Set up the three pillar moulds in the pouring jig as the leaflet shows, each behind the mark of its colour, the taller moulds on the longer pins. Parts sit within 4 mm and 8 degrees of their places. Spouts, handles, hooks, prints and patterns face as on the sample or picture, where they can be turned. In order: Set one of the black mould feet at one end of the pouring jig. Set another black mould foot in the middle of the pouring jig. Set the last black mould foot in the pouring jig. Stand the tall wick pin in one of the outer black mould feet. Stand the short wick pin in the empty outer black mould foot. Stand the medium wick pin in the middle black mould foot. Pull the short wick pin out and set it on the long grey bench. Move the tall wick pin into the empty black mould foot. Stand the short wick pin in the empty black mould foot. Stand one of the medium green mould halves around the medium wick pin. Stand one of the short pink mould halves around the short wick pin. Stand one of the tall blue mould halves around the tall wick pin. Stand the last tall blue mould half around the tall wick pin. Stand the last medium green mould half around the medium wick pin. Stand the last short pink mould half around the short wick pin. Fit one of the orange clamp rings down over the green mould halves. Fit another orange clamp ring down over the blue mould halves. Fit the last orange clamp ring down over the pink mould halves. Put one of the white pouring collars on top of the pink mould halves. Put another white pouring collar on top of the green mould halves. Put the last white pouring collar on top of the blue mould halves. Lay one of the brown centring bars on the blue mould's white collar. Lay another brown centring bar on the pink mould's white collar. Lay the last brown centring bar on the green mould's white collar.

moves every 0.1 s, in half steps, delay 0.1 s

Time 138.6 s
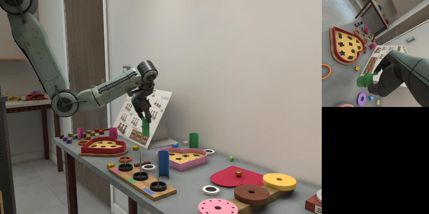C510 R483572583526595517449499586023t519526649i520584650m508553580r487550571e408546537

R547502432498508500500
R537502449
R526502463498504500500
R514502481
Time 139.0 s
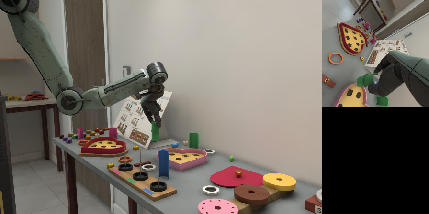C510 R494573568527595516453499588023t519526649i520584650m508553580r487550571e415543532

R504500493
R500498500
hold
R500500500
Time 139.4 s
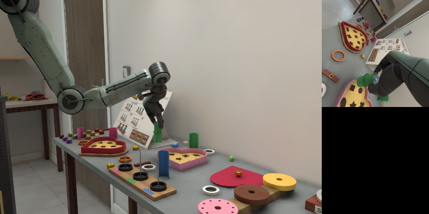C510 R496573565527595515454499589023t519526649i520584650m508553580r487550571e416542532

hold
B498500501
R498500502 B491500504
B481500510
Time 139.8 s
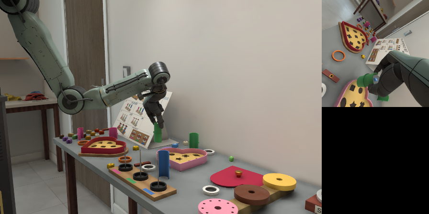C510 R495573565527595515454499589023t519526649i520584650m508553580r487550571e416542531

B471500517
B462499522
B454499525
R498498500 B449499527
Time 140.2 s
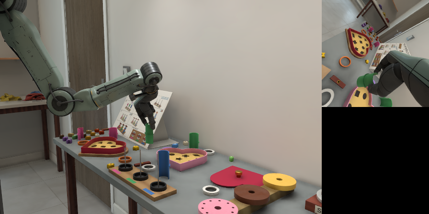C510 R484573561526595516449499586023t519526649i520584650m508553580r487550571e409542524

R500500500 B445499529
R500500500 B443498531
B443498532
B444498530
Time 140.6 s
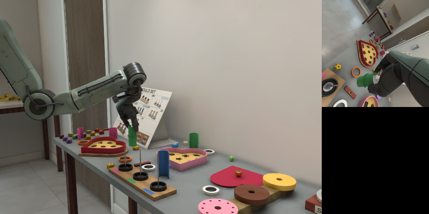C510 R467573551525595519441499581023t519526649i520584650m508553580r487550571e395542507

B446498528
B451499525
B458499521
B466499519
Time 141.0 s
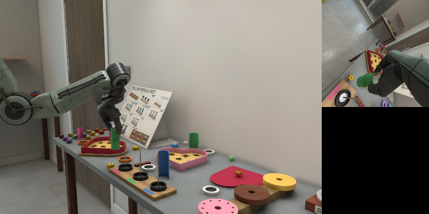C510 R451573539523595521435499576023t519526649i520584650m508553580r487550571e383542490

R502502502 B475499514
B484500507
hold
hold
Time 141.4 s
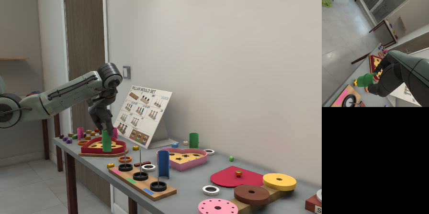C510 R445573534522595522432499573023t519526649i520584650m508553580r487550571e378542481

hold
hold
hold
hold
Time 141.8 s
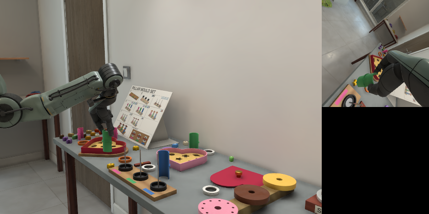C510 R445573535522595521432499573023t519526649i520584650m508553580r487550571e378542481

hold
hold
R505504487
R511506468
